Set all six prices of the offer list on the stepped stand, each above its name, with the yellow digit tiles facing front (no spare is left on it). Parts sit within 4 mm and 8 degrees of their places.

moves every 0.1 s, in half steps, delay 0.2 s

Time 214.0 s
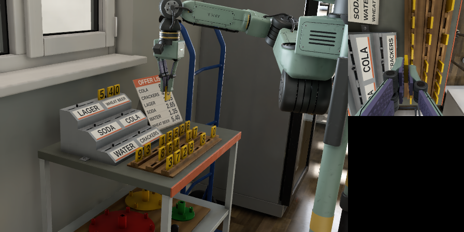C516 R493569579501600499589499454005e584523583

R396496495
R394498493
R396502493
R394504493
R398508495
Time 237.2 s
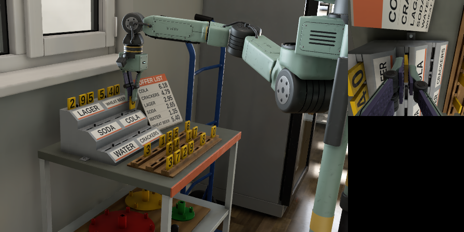C516 R472585600500600500589500454005e560531582

R500520500
R500520500
R500518500500500500510
R500510500
R500504500
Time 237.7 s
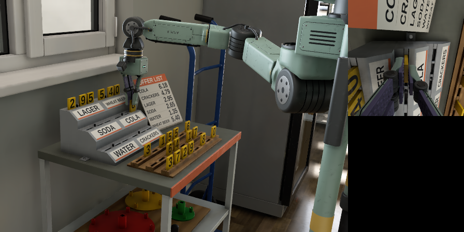C516 R472590600500600500589500454005e561534582

hold
R500498500
R500484500
R502470498
R508462496
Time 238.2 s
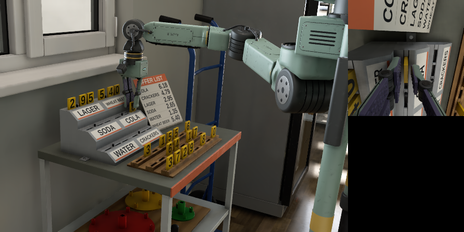C516 R472590600500600500589500454016e561533582

R518462491
R541480481
R567500470
R583514463
R587520459
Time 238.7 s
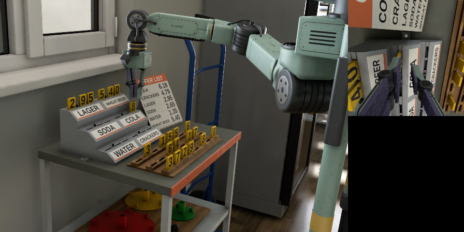C516 R481583596500600500589501454016e571529584

R587526459
R589530459
R587532461
R585534461
R581536463
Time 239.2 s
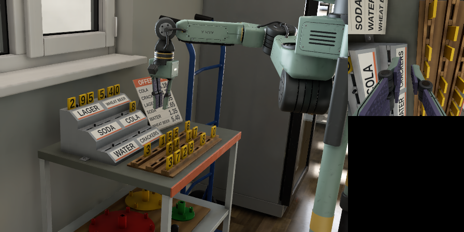C516 R502589586499600501589501454016e595530584

R571538466
R551534476
R530526487
R514516494
hold
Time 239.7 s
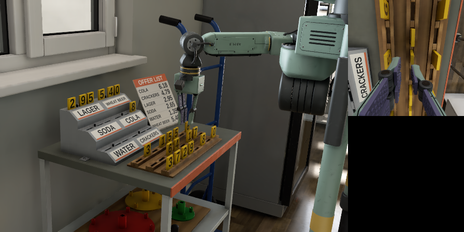C516 R521599578499600500589501454016e611534581

hold
hold
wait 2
R498500502
hold
R500500500
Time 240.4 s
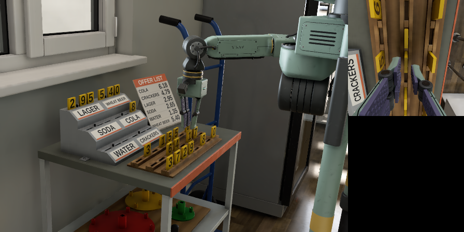C516 R521599578500600500589500454016e612534581

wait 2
R500520500
R502538498
R502538498
R500526500
R500514498
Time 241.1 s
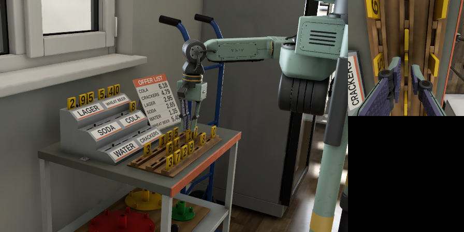C516 R521604577500600500589500454016e612537582

hold
hold
R500500502500500500484
hold
R500500500
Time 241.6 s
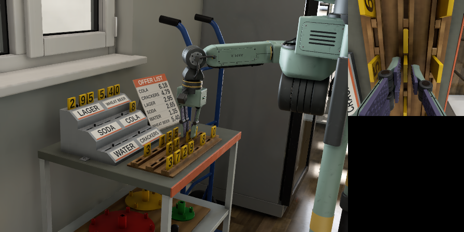C516 R521607577500600500589500454015e611538582

hold
hold
hold
R500496500
R500484500
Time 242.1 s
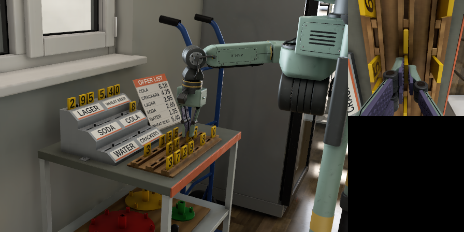C516 R521607577500600500589500454005e611538582

R500466500
R498448500
R494438502
R472446507
R444458514
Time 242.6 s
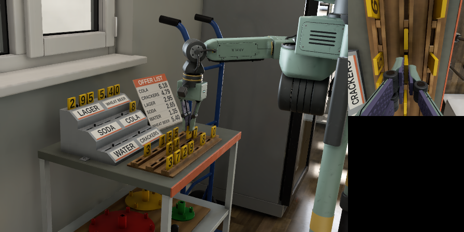C516 R521598577500600500589500454005e611533581

R419466519
R407470523
R401472523
R401476525
R401482525
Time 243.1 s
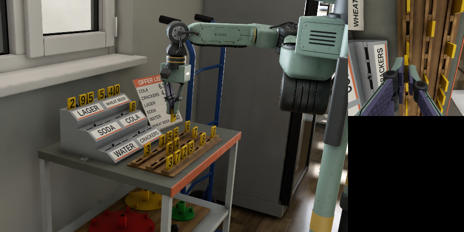C516 R502587582500600499589499454005e590529584

R401486527
R403492529
R411500527
R433508522
R457512517
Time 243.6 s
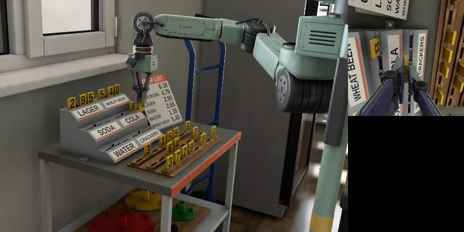C516 R476583589500600499589499454005e563529582

R480508511
R494504502
R500502500
hold
hold
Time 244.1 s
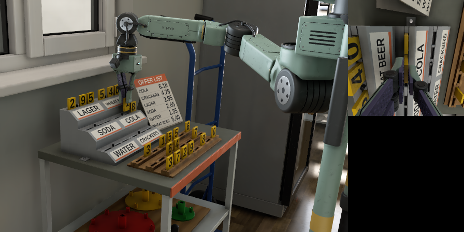C516 R468585591500600500589500454005e557530581

R500510500
R500520500
R500526500
R500526500500500500510
hold
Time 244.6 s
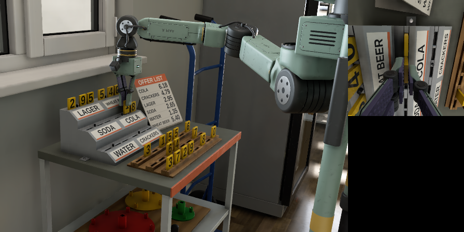C516 R468589591500600500589500454005e557532581

R500504500
hold
R500498500
R500484500
R502470500
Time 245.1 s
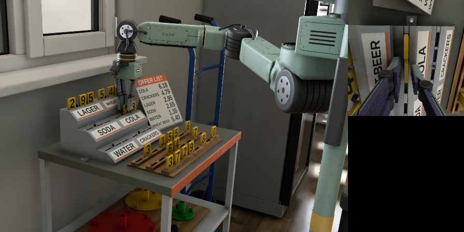C516 R468590591500600500589500454016e557533581

R508460502
R520462505
R546482511
R573500516
R589516521
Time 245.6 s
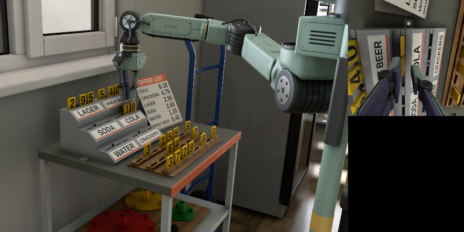C516 R473582592500600500589500454016e562529582

R593522521
R595526521
R595526521
R593530521
R593534521
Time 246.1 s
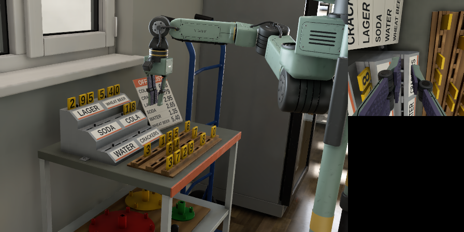C516 R498588598499600500589501454016e587531585

R585536519
R577536518
R556534512
R532528507
R512516504
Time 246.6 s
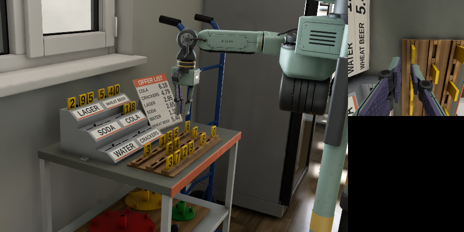C516 R520598603499600500589500454016e607535583

hold
R500500500
hold
R500502500
R502518500
R502536500
R500536500
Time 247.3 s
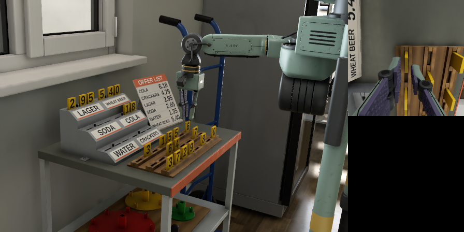C516 R521600604500600500589500454016e609537583

R498526500
R500512498
hold
hold
R500500500500500500484
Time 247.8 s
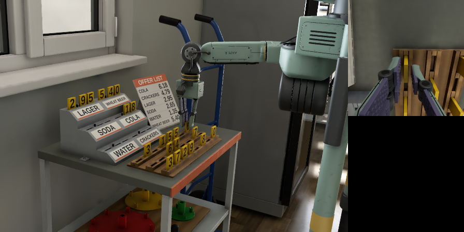C516 R521607603500600500589500454016e609540583

hold
hold
hold
hold
hold
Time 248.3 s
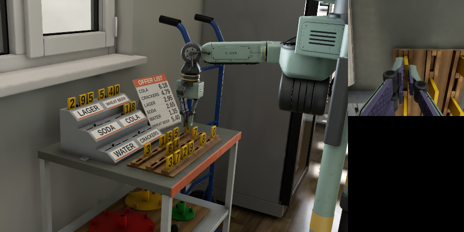C516 R521607603500600500589500454006e609540583

R500498502
R500484502
R500466500
R500444498
R494428496
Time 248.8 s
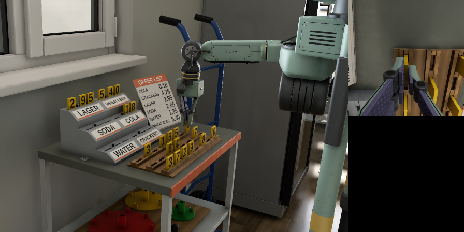C516 R521602603500600500589500454005e609538583

R473430483
R451442468
R431454456
R420462451
R414470449
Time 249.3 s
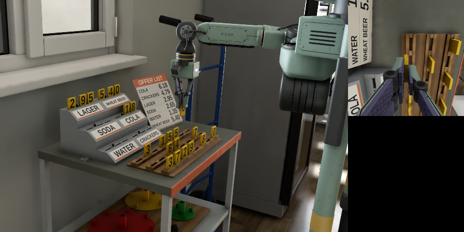C516 R511587597500600500589500454005e601529583

R412476451
R408482453
R407488457
R407494461
R405502467
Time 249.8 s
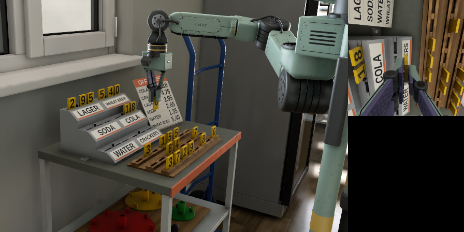C516 R487581584501600500589499454005e577525583

R405512479
R412520491
R436520502
R460518507
R484512509
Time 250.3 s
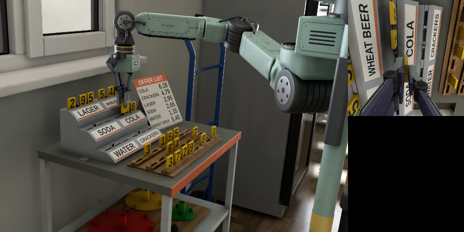C516 R464584579501600499589499454005e554528579

hold
R500500502
hold
R500502500
R502510502
R502520502
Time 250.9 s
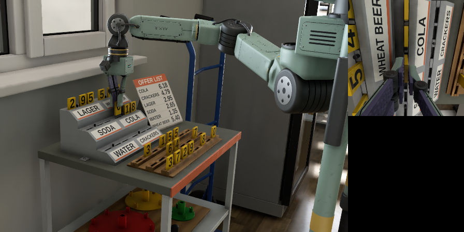C516 R462585580500600500589500454005e552529579

R500524502
R500522500500500500510
R500516500
hold
hold
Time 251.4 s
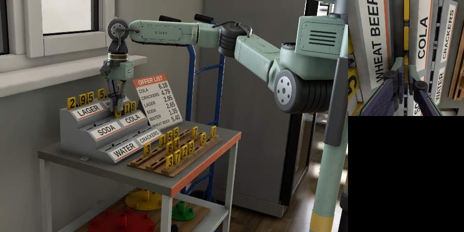C516 R462590580500600500589500454010e552532579

R500496500
R500482500
R502464500
R510452500
R524452501
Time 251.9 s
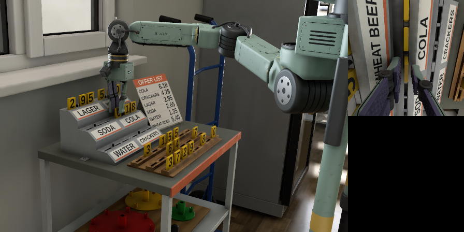C516 R462588580500600500589500454016e552530579

R556474504
R586500505
R600520507
R602532505
R602540505
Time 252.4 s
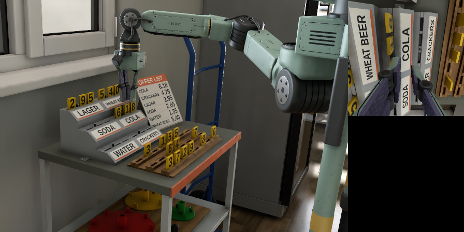C516 R476581581500600500589500454016e570526583

R602544507
R598550505
R586552503
R562546504
R538536503
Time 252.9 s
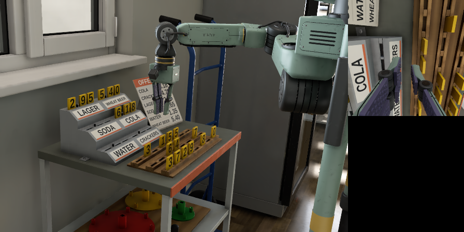C516 R503593583499600500589501454016e596531584

R516520501
hold
hold
hold
R500520500
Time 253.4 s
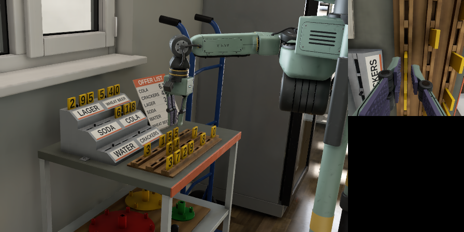C516 R510599583500600500589500454016e601533584

R498538500
R498538500
R500524500
R500512498
hold
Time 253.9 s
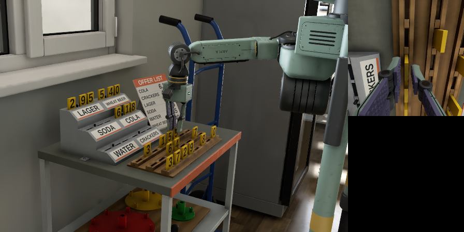C516 R510607583500600500589500454016e600536585

R500500500
R500500500500500500484
R500500500
hold
hold
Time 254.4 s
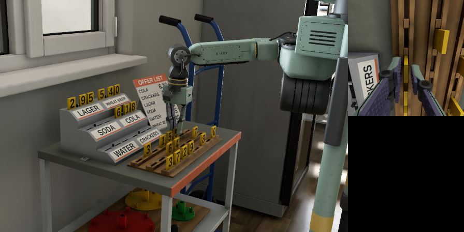C516 R510607583500600500589500454010e600537585

hold
hold
R500498500
R500484500
R500466500
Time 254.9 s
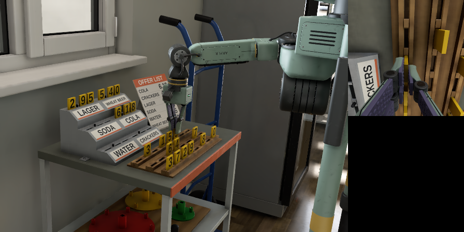C516 R510607583500600500589500454005e600537585

R500440500
R498420500
R486410496
R470410491
R448422486
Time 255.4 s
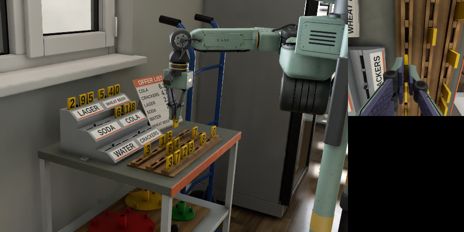C516 R509590583500600500589500454005e600528583

R429442480
R413462477
R407478475
R405494473
R401504471
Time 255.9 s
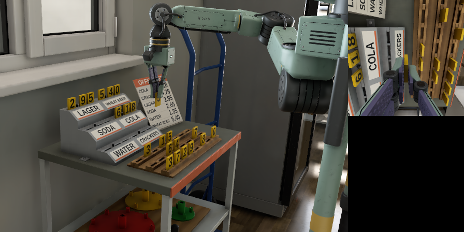C516 R489575577501600499589499454005e579521582

R403516473
R405524475
R409532475
R419536477
R446534486
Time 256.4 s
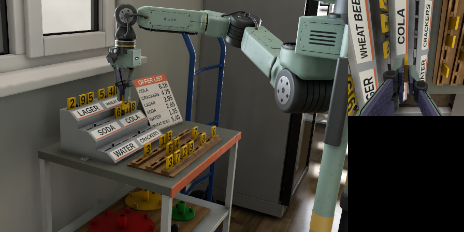C516 R461580569501600499589499454005e553524577

R468528493
R486516498
hold
hold
hold
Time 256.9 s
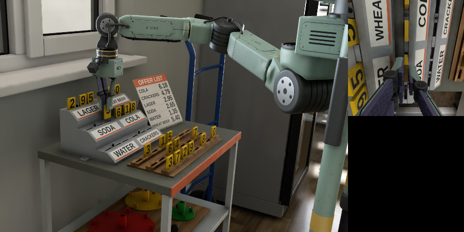C516 R455585567500600500589500454005e545528575

R500512500
R500522500
R500528500
R500526500500500500510
R500516500
R500504500
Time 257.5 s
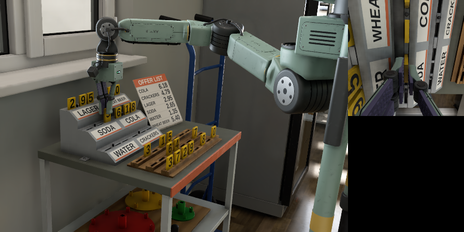C516 R455589567500600500589500454005e545530576

hold
R500496500
R500484500
R502468500
R506454498
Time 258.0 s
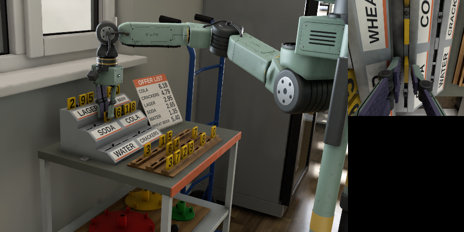C516 R455589567500600500589500454016e545530576

R516452493
R543470483
R569490472
R585510465
R591520461
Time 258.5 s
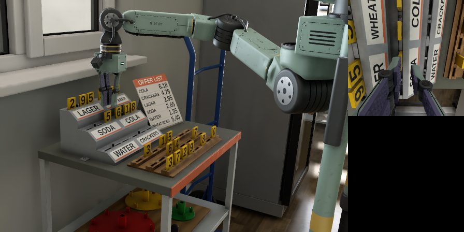C516 R462581565500600500589500454016e553524578

R591528461
R591534461
R587538463
R589542463
R583542467
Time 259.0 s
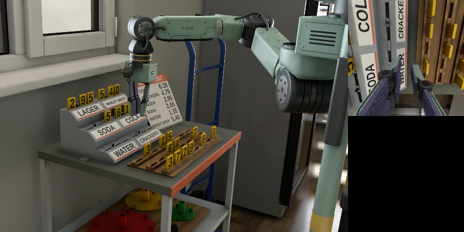C516 R486587555500600500589501454016e574524583

R575546470
R551540478
R530530485
R512516494
hold
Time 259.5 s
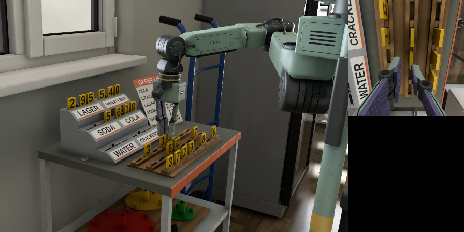C516 R505599547500600500589500454016e587527584

hold
R500500500
R500504500
R500520500
R500536500
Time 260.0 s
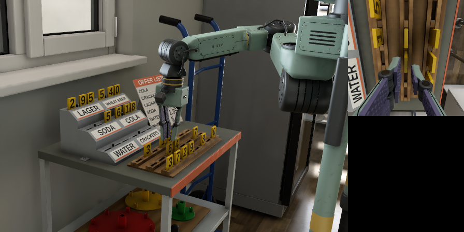C516 R505600547500600500589500454016e587528584

R500534500
R500524500
R500512500
hold
hold
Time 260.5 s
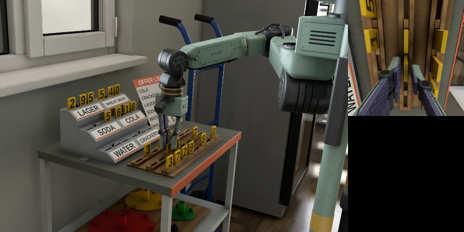C516 R505607547500600500589500454016e586531585

R498500500500500500484
hold
hold
hold
hold
hold
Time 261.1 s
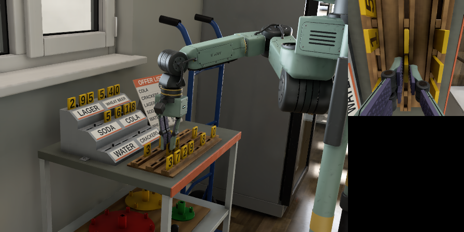C516 R505607547500600500589500454006e586531585

hold
hold
R500496500
R500484500
R500466502
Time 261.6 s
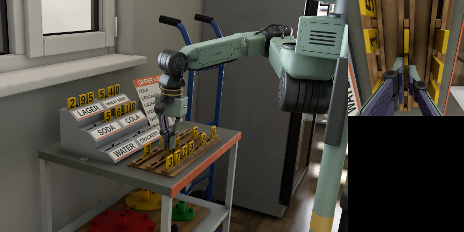C516 R505607547500600500589500454005e586531585

R500450502
R494440502
R470444505
R442456512
R416466515
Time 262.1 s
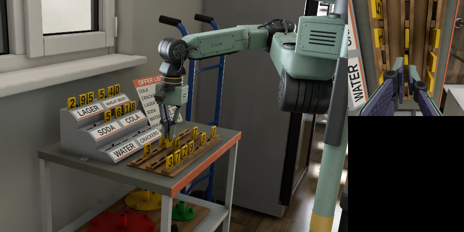C516 R504595547500600500589500454005e585525584

R405468519
R401472521
R399476521
R397482521
R399486521
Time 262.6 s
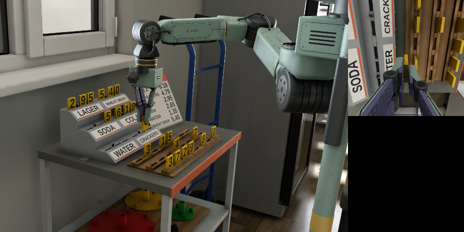C516 R478585552501600499589499454005e563523580

R403492523
R411500525
R431508522
R458514515
R480510509
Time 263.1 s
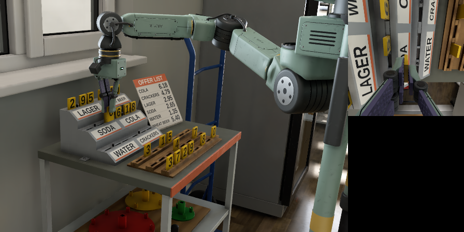C516 R455583557501600499589499454005e542526573

hold
hold
R500500502
R498502500
R498510500
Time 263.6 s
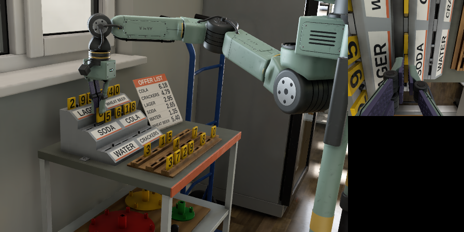C516 R451585559500600500589500454005e540527572

R500520500
R500524500
R500524500500500500510
R500514500
hold
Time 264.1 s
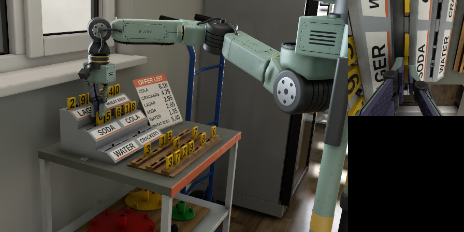C516 R451589559500600500589500454006e540529573

R500500500
R500498500
R500484500
R502466500
R508456498
